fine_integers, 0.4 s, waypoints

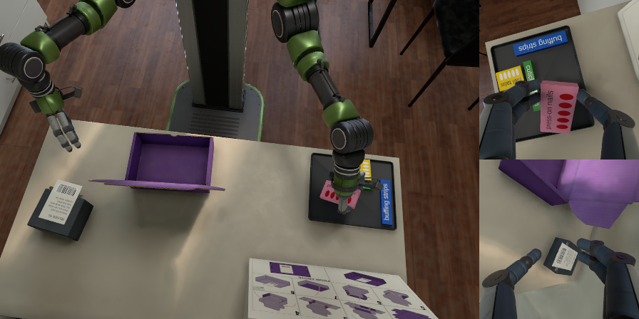R 512 -286 161, 58 40 -71, 59 39 71, 55, tips 0 -36 145, 12 35 147, -12 36 147. L 551 490 94, 3 40 -92, 94 -31 -10, 51, tips 0 34 145, 12 -34 146, -12 -34 147. Base. Camera 879 194 1034, -39 -3 -92, -12 99 2
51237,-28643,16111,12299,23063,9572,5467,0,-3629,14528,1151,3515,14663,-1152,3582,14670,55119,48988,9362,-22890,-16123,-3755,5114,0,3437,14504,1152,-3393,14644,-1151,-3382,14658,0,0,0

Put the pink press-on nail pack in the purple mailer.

51248,-28618,16122,12297,23063,9581,5480,0,-3655,14531,1152,3527,14657,-1152,3571,14676,53996,40931,11814,-23366,-5178,-7032,3615,0,2694,14358,1152,-2669,14541,-1152,-2659,14554,-3,-3,2
